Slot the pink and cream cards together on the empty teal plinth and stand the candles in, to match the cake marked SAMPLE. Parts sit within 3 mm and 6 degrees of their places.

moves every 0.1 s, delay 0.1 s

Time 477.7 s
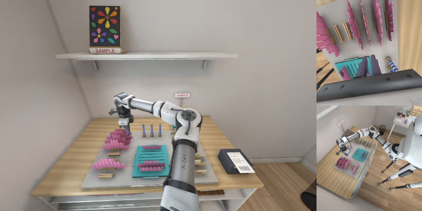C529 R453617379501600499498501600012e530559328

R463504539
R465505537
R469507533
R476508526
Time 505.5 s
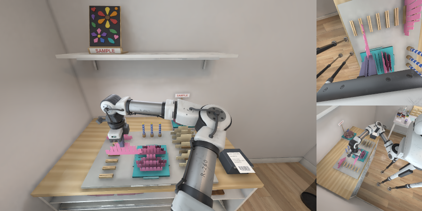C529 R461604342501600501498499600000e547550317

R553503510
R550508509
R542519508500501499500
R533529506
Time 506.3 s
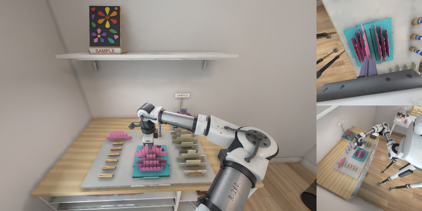C529 R492619348503600501498500600000e568561303

R500509500
hold
hold
hold
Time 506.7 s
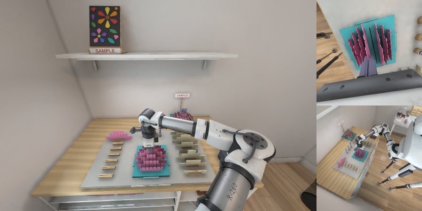C529 R493625348504600501498499600000e569563303

R500500500
R500502500
R500504500
R500505500
R500505500
R500506500500500501500
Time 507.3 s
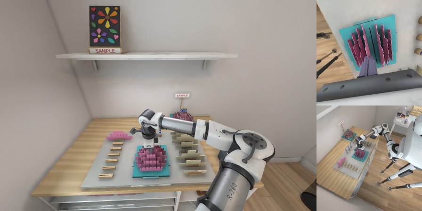C529 R493626348504600501498499600000e569563303

R501506500
R501507500499500502500
hold
R500502500
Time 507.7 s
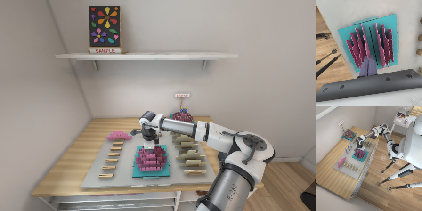C529 R493628348502600500498500600000e570565303

hold
hold
R500500500500500500512
hold
hold
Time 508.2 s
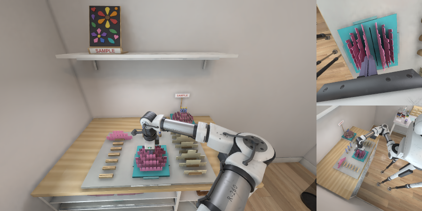C529 R493629348501600500498500600000e570566302

hold
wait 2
R500497500
R500491500
R498483502
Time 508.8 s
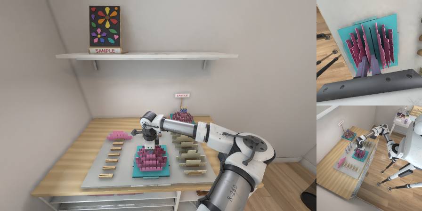C529 R493628348501600500498500600012e570566302

R493476506
R482476512
R469481521
R459488528
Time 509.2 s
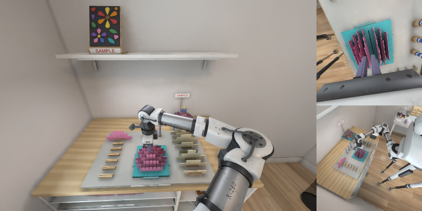C529 R490620351501600500498500600012e567561305

R455493532
R453496533
R452497533
R452499533
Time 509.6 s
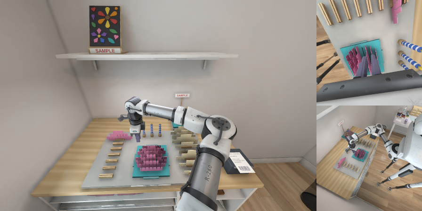C529 R472616363501600499498501600012e549560319

R452501533
R453503533501499501500
R453504534
R455506532
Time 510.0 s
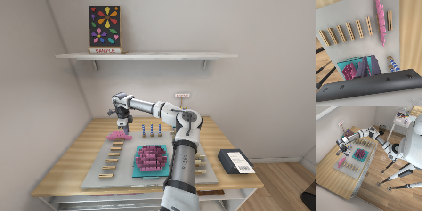C529 R452616377501600499498501600012e528561329

R459510529
R468512523
R481512515
R492510507
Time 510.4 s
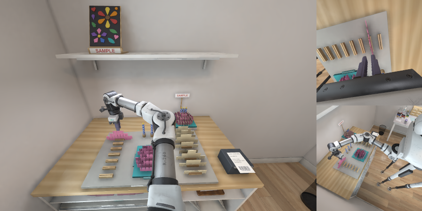C529 R435619388501600499498501600012e506565334

hold
R500501500501500500500
hold
hold
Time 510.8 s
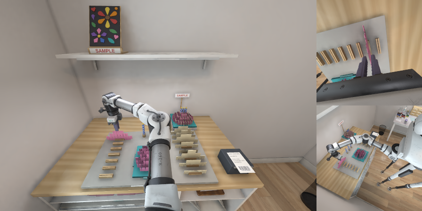C529 R433622390501600500498500600012e504566334

R500504500
R500508500
R500513500
R500517500
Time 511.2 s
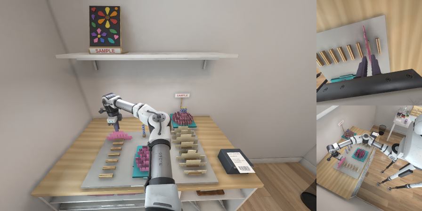C529 R433623390501600500498500600012e504567335

R500516500
R500511500
R500504500
hold
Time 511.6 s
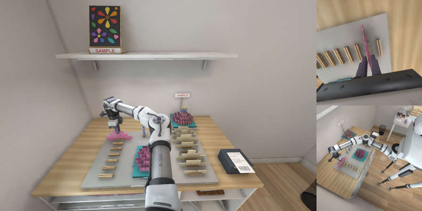C529 R433629390501600500498500600012e504570335

hold
R500500500500500500488
hold
hold
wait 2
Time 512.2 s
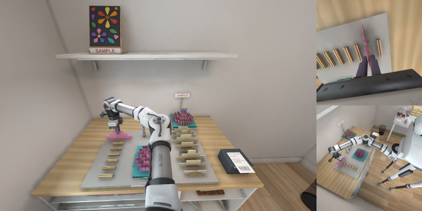C529 R433629390501600500498500600004e504570335

hold
R500497500
R500491500
R501480499
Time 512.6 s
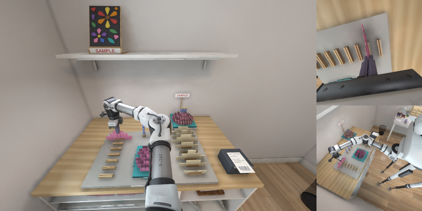C529 R433629390501600500498500600000e504570335

R503467498
R510459494
R520457488
R531462481
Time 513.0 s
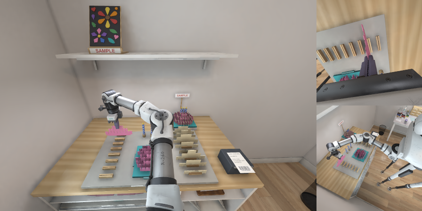C529 R436615388501600501498499600000e506564334

R540471476
R544481473
R547489471
R548494470499501499500
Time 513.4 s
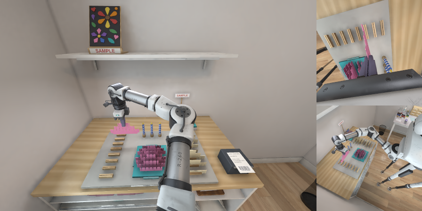C529 R452604378500600501498499600000e524556329

R549497470
R548499470499500499500
R548500471
R547502472499500499500e543503472
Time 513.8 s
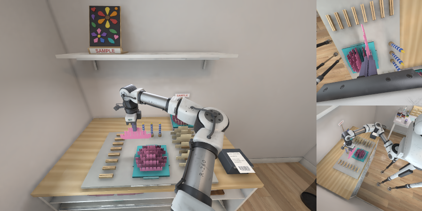C529 R472602365502600501498499600000e545553319

R544504473e539505472
R537514477500500499500e533509475
R528527483500500499500
R518539489
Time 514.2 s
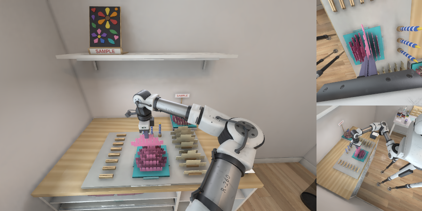C529 R489606355503600501498499600000e562555308

R509543495
R503538498
R501526499
R500514500
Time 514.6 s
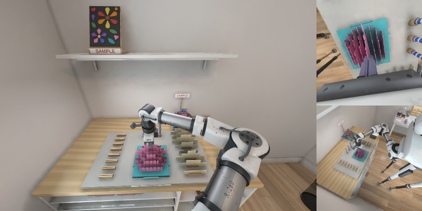C529 R492623353503600501498499600000e567563305

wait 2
R500500500
hold
R500501500
R501502500
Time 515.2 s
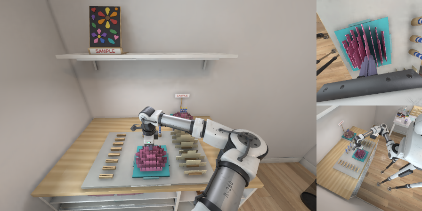C529 R492625353503600501498499600000e567565305

R501503500
R501505500
R500505500
R500505500499500501500
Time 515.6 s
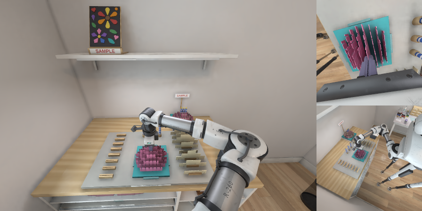C529 R493627353503600501498499600000e567565305

R501505500
R501506500500501502500
R501505500
R501503500500500501500
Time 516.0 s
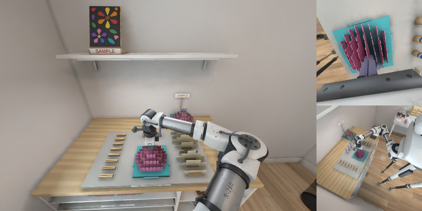C529 R493629353501600500499500600000e568567305

hold
hold
R500500500500500500512
hold
hold
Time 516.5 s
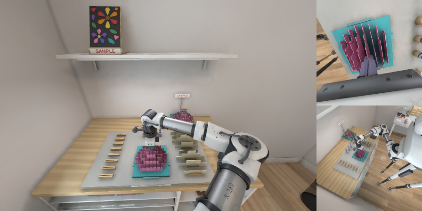C529 R493629353501600500499500600000e568568304

hold
R500498500
R500493500
R501485501
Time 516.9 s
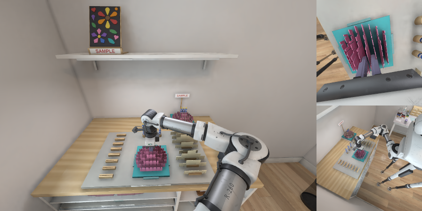C529 R493628353501600500499500600012e569568304

R504477502
R513475507
R526478514
R537484519
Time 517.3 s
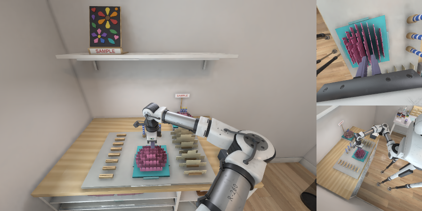C529 R497619355501600500499500600012e569564303

R543490522
R546494524
R547497525
R547499525
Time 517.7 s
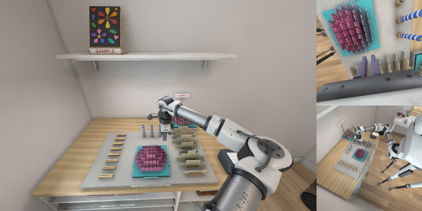C529 R515615364501600500499500600012e573563297

R548500525
R548502525501499500500
R547503525
R545506523
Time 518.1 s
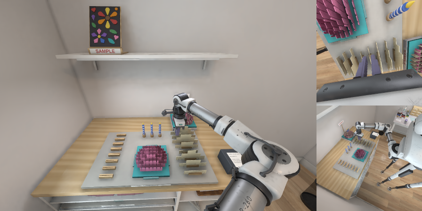C529 R535616374500600500498500600012e576565295

R540509521
R530511516
R518511510
R508508505
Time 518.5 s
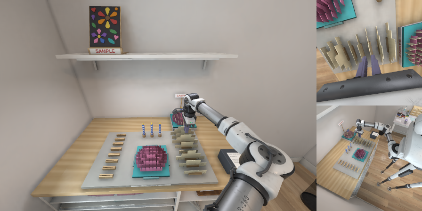C529 R550619382500600500498500600012e575568295

R502504502
R500501500
hold
hold
R499507500
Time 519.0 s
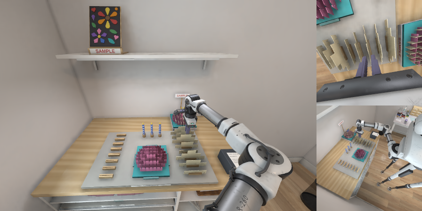C529 R551621382500600500498500600012e575569296

R499514500
R500518500
R500517500
R500511499
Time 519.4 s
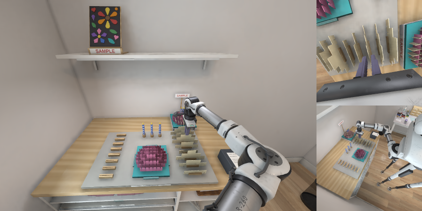C529 R551626383500600500498500600012e576571296

hold
hold
hold
R500500501500500500488
hold
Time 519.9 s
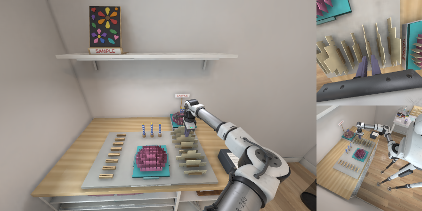C529 R551628382501600500498500600012e576572296

R500500500
hold
hold
hold
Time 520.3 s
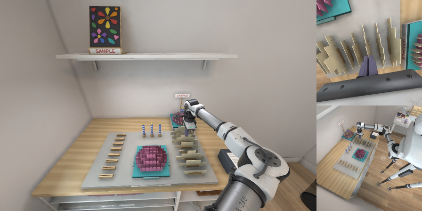C529 R551628382501600500498500600001e576572296

R500497500
R500491500
R499480499
R497467498500499500500
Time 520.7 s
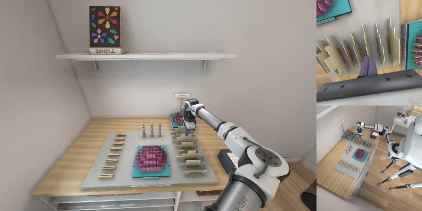C529 R551627382500600500498500600000e576572296

R491458495499495499500
R482455490499491500500
R471459485500484500500
R463468480500476500500
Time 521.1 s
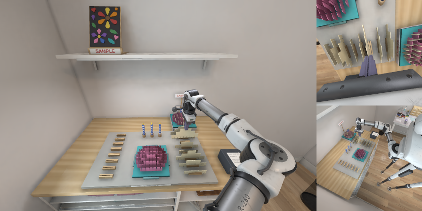C529 R547611380501600500491500600000e575564295

R458478477500469500500
R457487477499466500500
R459493478499464500500
R460497479499463500500
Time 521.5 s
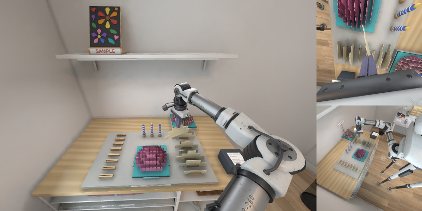C529 R530601371501600501452500588000e574559294

R460499479500463501500e495492503
R460501478499464501500e494491504
R459501477499465500500
R456502476499464500500
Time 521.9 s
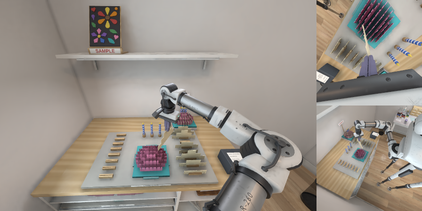C529 R514600363501600501414501552000e572557296

R456503477500467501500
R459505478500473501500
R468507482499481500500
R480509489499490500500
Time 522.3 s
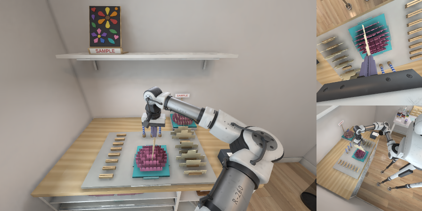C529 R496601353501600501400501507000e568558302

R491508496500496500500
R498504499
hold
hold
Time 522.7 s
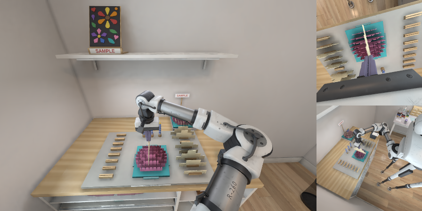C529 R490604350501600501400501497000e566560305

hold
R500505501
R500511501500500501500
R500513500
R500513500
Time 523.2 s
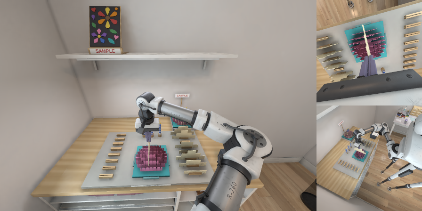C529 R490606351501600501400501498000e567561305

R500518500
R500525500
R500528500
R500527500
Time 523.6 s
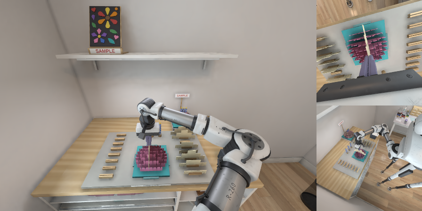C529 R490614351500600500400500498000e568565305

R500521500
R500514500
R500507500
hold
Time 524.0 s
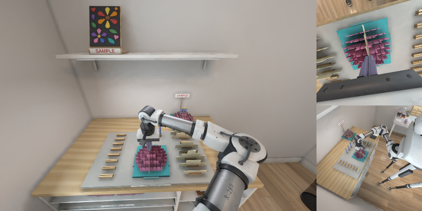C529 R490623351500600500400500498000e568569305

hold
hold
R500500500500500500512
hold
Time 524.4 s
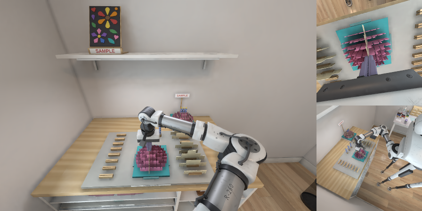C529 R490624351500600501400500498000e568569305

hold
hold
hold
hold
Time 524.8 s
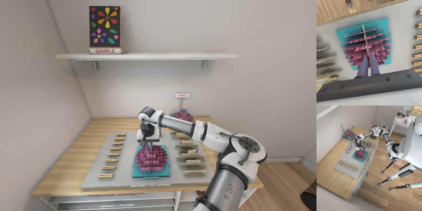C529 R490624351500600501400500498012e568569305

hold
hold
R500495501500501500500
R503490503500502500500
R512487510500506500500
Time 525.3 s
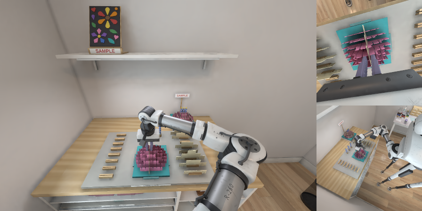C529 R490622351500600501400500498012e568569305

R522487519500511500500
R531489528500518500500
R536492533500524500500
R539495535500529500500
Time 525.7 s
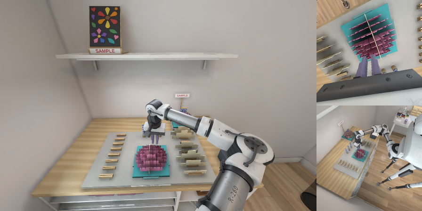C529 R501617360500600500402500518012e570567303

R539497535500532499500
R538499534500533499500
R537499533501533499500
R537500533501534500500
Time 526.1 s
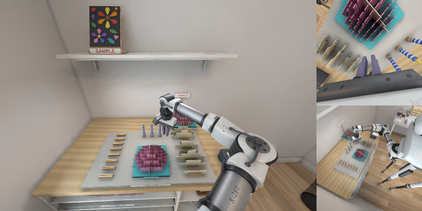C529 R517616374500600500420501560012e570565302

R537500533501534500500
R537501534501534499500
R538503534500533499500
R539505535500530499500
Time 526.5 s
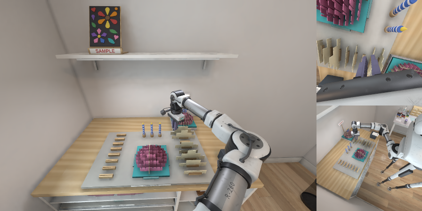C529 R532616387501600500458500591012e568565304

R538508534501527500500
R533512530501521500500
R527515525501515499500
R517515516500509499500
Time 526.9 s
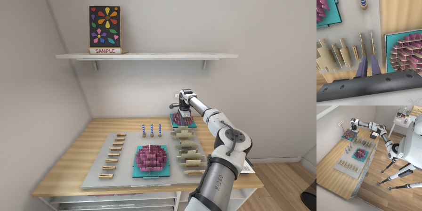C529 R547620400500600500492500600012e562567311

R508513508
hold
hold
R500500500501500500500
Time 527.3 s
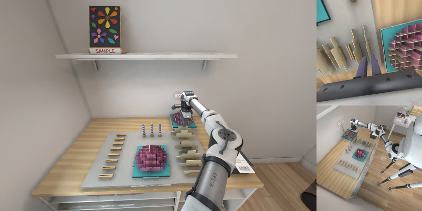C529 R551624403501600499498501600012e559570314

hold
hold
R499504500
R499508500
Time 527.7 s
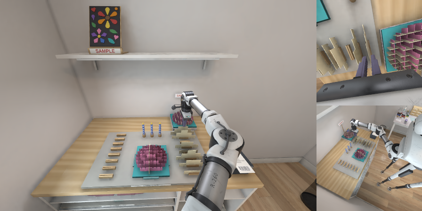C529 R551624403501600500498500600012e560570314

R499510500
R500509500
R500505500
hold
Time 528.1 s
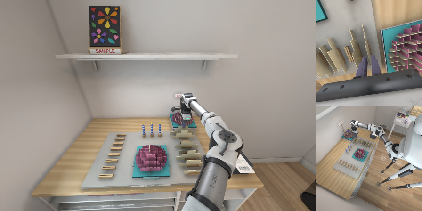C529 R550628403501600500498500600012e560572314

hold
R500500500500500500488
hold
hold
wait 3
